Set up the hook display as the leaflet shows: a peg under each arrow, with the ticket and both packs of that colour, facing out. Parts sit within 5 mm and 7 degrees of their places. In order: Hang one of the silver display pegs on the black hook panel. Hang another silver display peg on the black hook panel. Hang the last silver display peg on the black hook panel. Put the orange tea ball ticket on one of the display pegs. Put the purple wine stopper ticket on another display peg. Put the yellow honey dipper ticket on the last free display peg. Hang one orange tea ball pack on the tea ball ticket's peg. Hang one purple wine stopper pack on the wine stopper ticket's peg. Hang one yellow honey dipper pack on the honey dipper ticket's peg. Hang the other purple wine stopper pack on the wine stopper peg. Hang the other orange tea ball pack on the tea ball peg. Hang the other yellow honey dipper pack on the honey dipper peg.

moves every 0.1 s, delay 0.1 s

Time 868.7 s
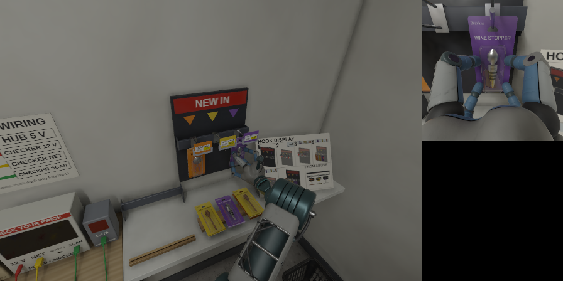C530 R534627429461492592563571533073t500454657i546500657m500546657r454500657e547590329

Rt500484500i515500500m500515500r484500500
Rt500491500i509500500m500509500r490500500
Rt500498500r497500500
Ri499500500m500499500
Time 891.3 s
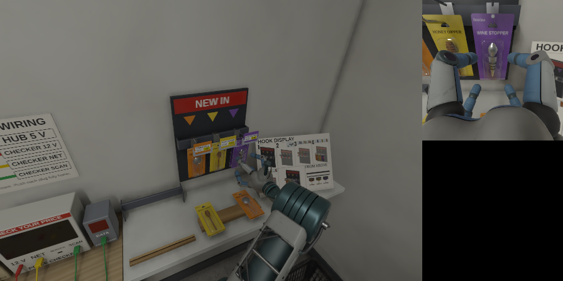C530 R540629414462511592569570520086t500448657i552500657m500552657r448500658e545577314

R509510480476500490500
R507513483475500490500
R506516487475500490500
R505518490476500489500m500501500
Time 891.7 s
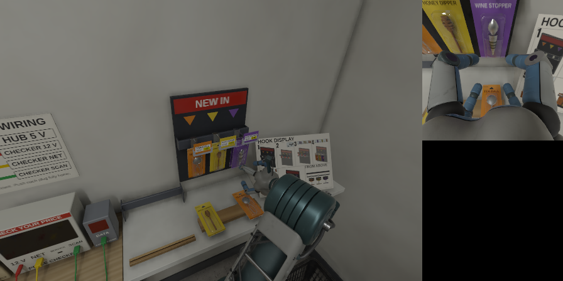C530 R543635406465546582578563497081t500450657i550500657m500550657r450500657e536567307

R504519492476500489500
R503520493476500489500
R503520494476500490500
R502520494476500490500
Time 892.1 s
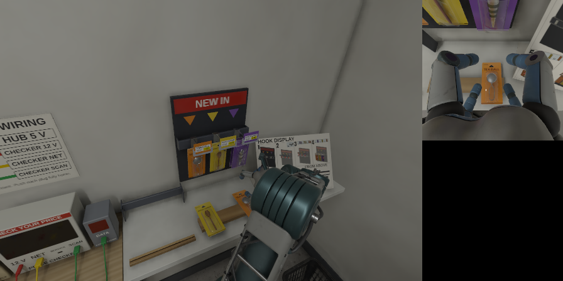C530 R545645401474576560586546478082t500449657i551500657m500550657r449500657e530565310

R502521494477500489500
R502520494478500490500
R502517495481500491500
R502513497485500493500e494511517
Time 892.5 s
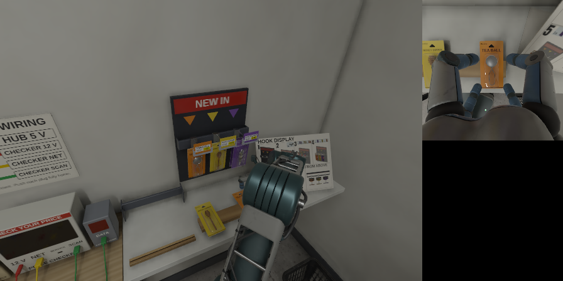C530 R547653398486594532591525466082t500449657i551500657m500550657r449500657e528567318

R500509498490500495500
R499506498495500497500
R500503500498500499500
hold
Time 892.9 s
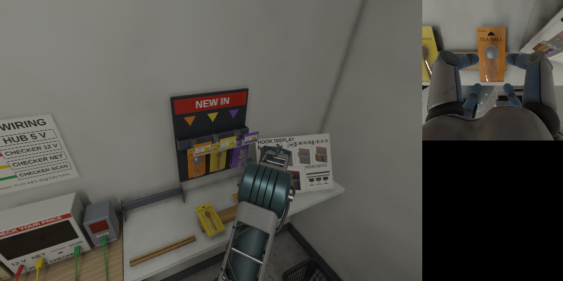C530 R547658396492598520592515464082t500449657i551500657m500550657r449500657e527571321

hold
hold
R499507501497500498500
R498515502494499497500
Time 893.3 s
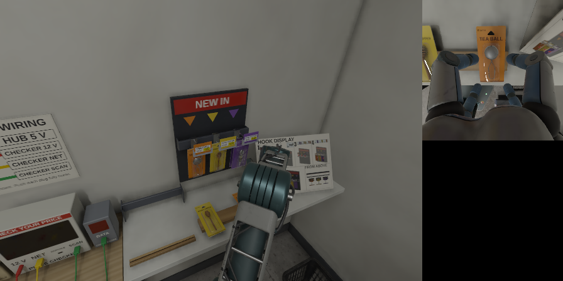C530 R547659397493598518592514463082t500449657i551500657m500550657r449500657e526571323

R496521504491499496500
R496524504490499495500
R497523504491499496500
R498521503493500497500
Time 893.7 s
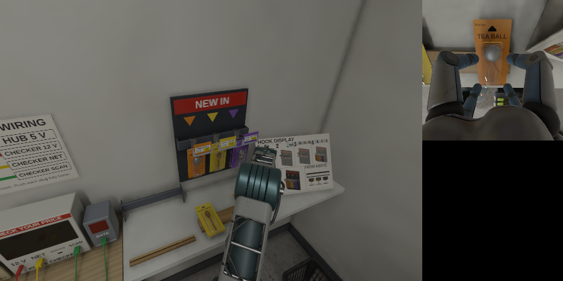C530 R546668398498600504593504464082t500449657i551500657m500550657r449500657e526577331

R499515501496500498500
R499510500
R500504500500500499500
hold
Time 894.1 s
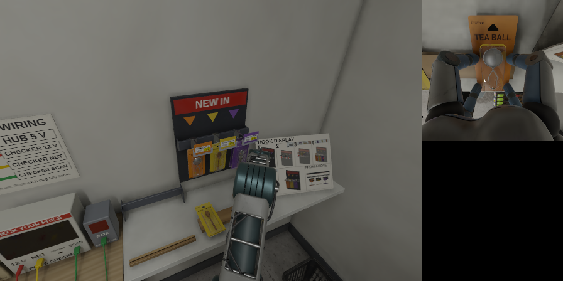C530 R546672398500600501593501464082t500449657i551500657m500550657r449500657e525580334

hold
Rt500505500i495500500m500495500r505500500
hold
Ri495500500
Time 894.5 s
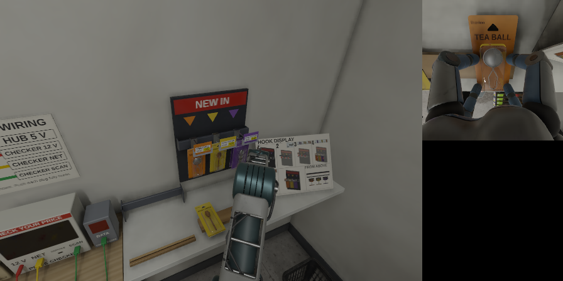C530 R545672398500600500593500464076t500453657i548500657m500548657r451500657e525580335

Rt500505500i495500500m500495500r505500500
Ri495500500m500500501r505500500
Rt500499500i499500500m500501500r505500500
Rr501500500
Rt500508498i488500497m500487497r511500497
Rt500517496i476500493m500475493r523500493
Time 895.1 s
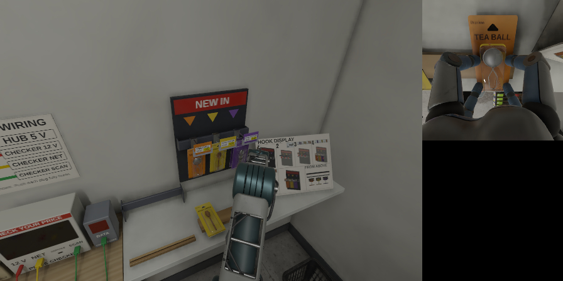C530 R545672398500600500593500464073t500455657i546500658m500546657r455500657e525580335

Rt500522493i467500488m500467488r532500488
R500500500m500469489r531500489
R500492500501500501500
R501483499502500501500t500519494
R503478496505500502500
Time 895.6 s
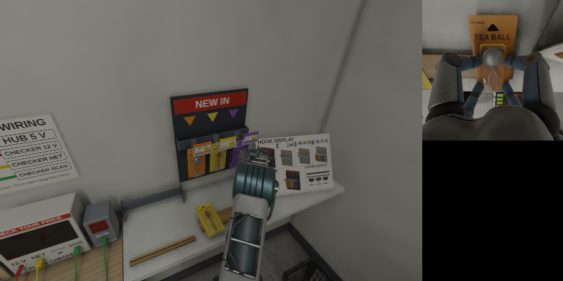C530 R545670398500600501593501464067t500458656i544500657m500544657r457500657e525578333

R502479493508500504500
R502485494507500504500
R501491497504500502500
R501496500502500501500
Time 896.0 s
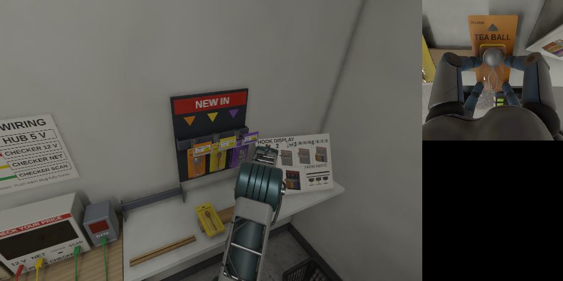C530 R546663396496599511593508464067t500458656i544500657m500544657r457500657e526573326

hold
R501500499
hold
R499499499
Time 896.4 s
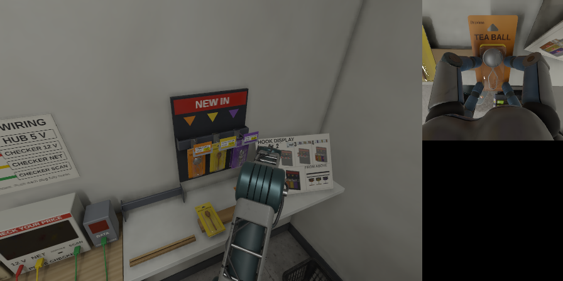C530 R546662396495599512593509464067t500458656i544500657m500544657r457500657e526573325

R495494496504500502500
R489488492509500504500
R482480486515500506500
R476475482519500508500
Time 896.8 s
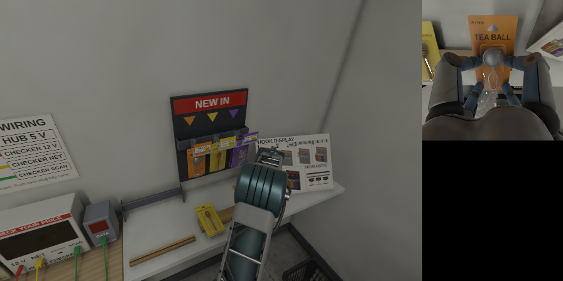C530 R542658393490597524592518466067t500458656i544500657m500544657r457500657e523568316

R473473481521500510500
R471472482521500510500
R470473484521500510500
R469475485522500510500
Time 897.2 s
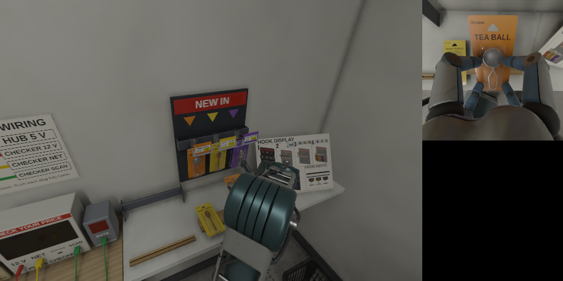C530 R531647387480585549589537473067t500458656i544500657m500544657r457500657e518561301

R469477488522499511500
R468478491522499511500e493499473
R466479494521500510500e495501479
R464480495522500510500
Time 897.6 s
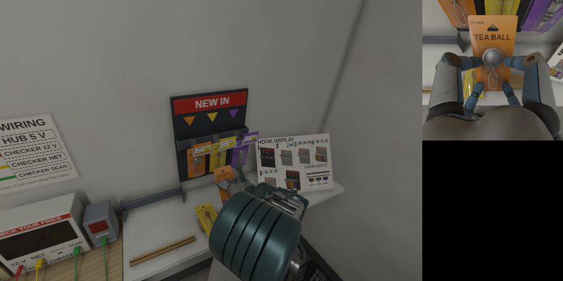C530 R515635383468557575581558491067t500458656i544500657m500544657r457500657e512559285

R465482499522500510500
R466484501521500509500
R470485500518500508500
R477489500514500506500
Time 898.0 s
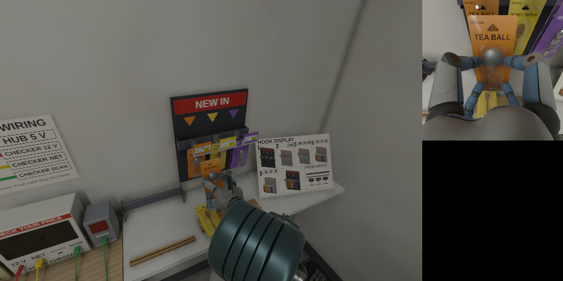C530 R500627383463528589573568510067t500458656i544500657m500544657r457500657e513560284

R486494500509500504500
R492497500505499503500
hold
hold
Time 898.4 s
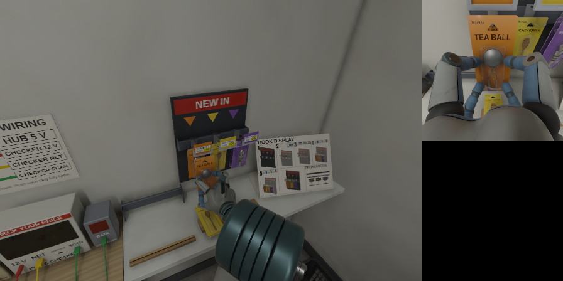C530 R496625383462518591570569516067t500458656i544500657m500544657r457500657e515562286

hold
R495501509502500501500
R491502518505500502500
R489503524506500502500
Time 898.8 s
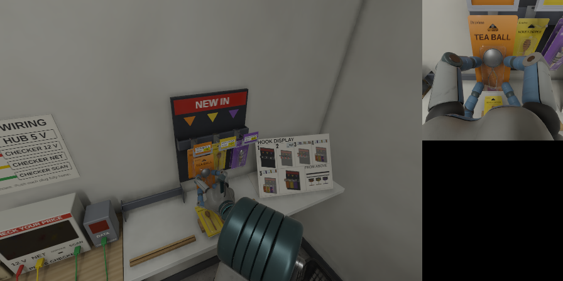C530 R495625386461516591569570518067t500458656i544500657m500544657r457500657e516563289

R490504524507500503500
R490505523508500504500
R491506523509500504500
R491505522510501504500e502533525
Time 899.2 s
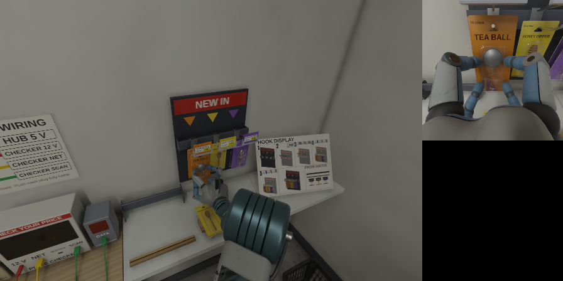C530 R490627397460503592566571526067t500458656i544500657m500544657r457500657e519573304

R491505520510501504500e498532519
R493504514507500503500e497524510
R496503509
R498501504
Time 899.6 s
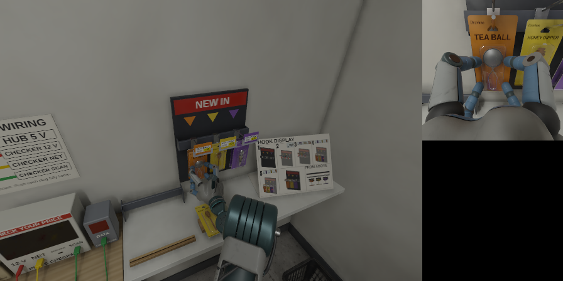C530 R487628404461492592563570533067t500458656i544500657m500544657r457500657e518583310

hold
R500500500
hold
Rt500514496i476500493m500477493r522500493
Rt500505499i492500498m500492498r508500498
Rt500499500i501500500m500501500r499500500
Rt500497500i503500500m500503500r497500500
Rt500495500i505500500m500505500r495500500
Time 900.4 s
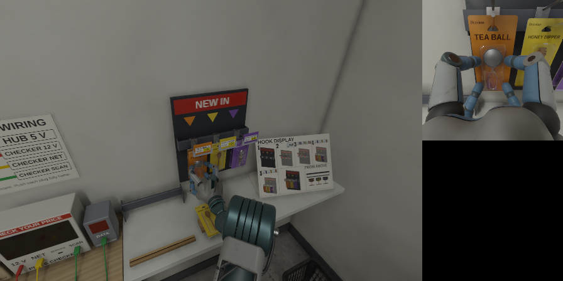C530 R487628404461492592563570533072t500455657i546500657m500546657r455500657e518584310

Rt500486500i514500500m500514500r486500500
Rt500485500i515500500m500514500r484500500
Rt500491500i509500500m500509500r490500500
Ri502500500m500502500r497500500
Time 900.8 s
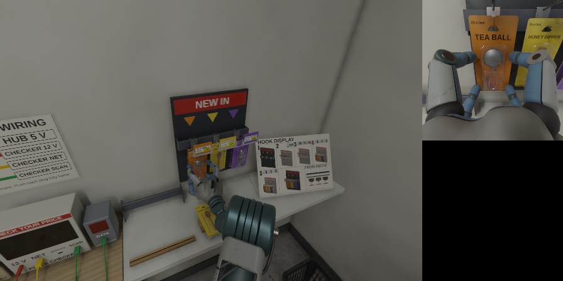C530 R487628404461492592563570533099t500441657i559500657m500559657r441500657e518583310

Rt500501501r501500501
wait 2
R504500491499500499500t500505500i495500500m500495500r505500500
R508501482496500498500
R511502475490500496500t500505500i495500500m500495500r505500500
